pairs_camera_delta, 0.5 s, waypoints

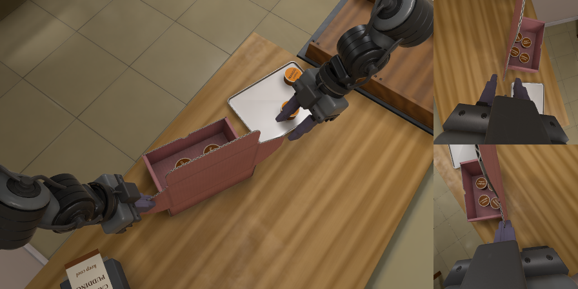R -141 118 746, 41 15 90, 47 81 -35, 2. L 151 -39 774, -45 56 69, -47 -81 35, 38. Base. Camera 1721, 2 -41 -91

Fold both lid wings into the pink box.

R: position x=+0 y=+0 z=+0 rotation rx=+0.1 ry=+0.0 rz=-0.1 grip=+3 | L: position x=-13 y=+18 z=+20 rotation rx=+0.0 ry=+0.0 rz=-0.2 | base forward=+0 left=+0 turn_left=+0.0
